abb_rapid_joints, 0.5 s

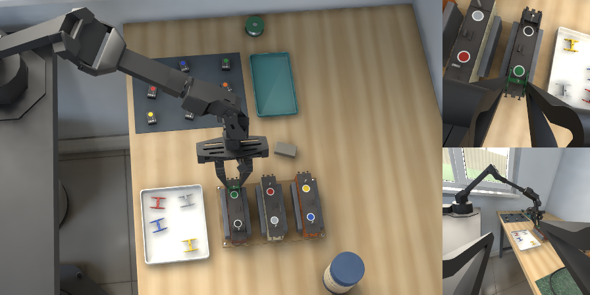R joints 58 -21 153 167 36 -13, 231 -141 257, 40 91 -12, 86 -33 38, 66. L joints 22 47 61 27 63 102, 567 172 62, 2 -45 -89, -100 -1 -1, 26. Camera 437 -325 1439, 8 39 -92, 99 -11 4
T_ROB_R: MoveAbsJ [58.5,-21.3,153.2,167.1,35.8,-13.0], vmax, fine, tool0;
T_ROB_R: g_MoveTo 66.0;
T_ROB_L: MoveAbsJ [22.3,47.2,61.5,27.3,62.5,101.6], vmax, fine, tool0;
T_ROB_L: g_MoveTo 25.6;

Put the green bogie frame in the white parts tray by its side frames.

T_ROB_L: MoveAbsJ [22.3,46.2,61.5,27.1,63.0,102.3], vmax, fine, tool0;
T_ROB_L: g_MoveTo 24.6;
